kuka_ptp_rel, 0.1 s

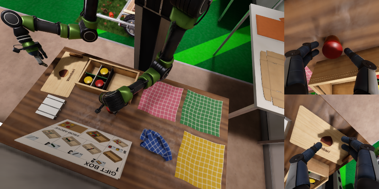R joints 35 15 104 45 -115 106, 483 -417 130, -1 1 -100, -49 -87 0, 49, tips 0 -34 145, 12 33 147, -12 33 146. L joints -9 3 107 41 -103 106, 463 87 63, 0 0 -100, -9 -100 0, 65, tips 0 42 145, 12 -41 146, -12 -41 146. Torso joints 635. Base. Camera 590 344 813, -38 -18 -91, -57 82 7

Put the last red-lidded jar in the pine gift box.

L: PTP_REL {A1 -0.11, A2 -0.01, A3 -0.04, A4 -0.03, A5 0.11, A6 0.04}
L: GRIP(54.6)
L: SET_thumb({thumb_x 0.0, thumb_y -1.6, thumb_z 0.0})
L: SET_index({index_x 0.0, index_y 1.5, index_z 0.0})
L: SET_middle({middle_x 0.0, middle_y 1.5, middle_z 0.0})
